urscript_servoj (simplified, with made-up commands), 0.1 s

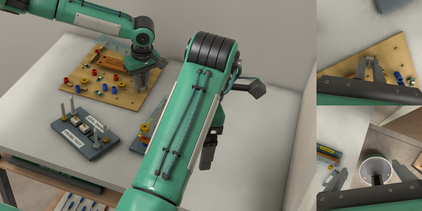R joints 49 5 -50 89 43 -115 58, 578 11 301, 0 0 -100, 0 -100 0, 110. L joints 20 47 -33 72 53 -73 -59, 532 512 28, -1 1 -100, -92 -40 0, 17. Torso joints 856. Base. Camera 384 -530 917, 14 72 -68, 99 -15 5
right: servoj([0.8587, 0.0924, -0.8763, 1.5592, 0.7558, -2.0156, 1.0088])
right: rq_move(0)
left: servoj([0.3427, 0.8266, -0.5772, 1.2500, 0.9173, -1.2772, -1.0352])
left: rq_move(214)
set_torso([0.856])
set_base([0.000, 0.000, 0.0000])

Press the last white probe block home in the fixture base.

right: servoj([0.8583, 0.0929, -0.8760, 1.5614, 0.7560, -2.0165, 1.0096])
left: servoj([0.3089, 0.8647, -0.5610, 1.3642, 0.9223, -1.3195, -0.9536])
left: rq_move(254)
set_base([0.000, 0.000, -0.0004])
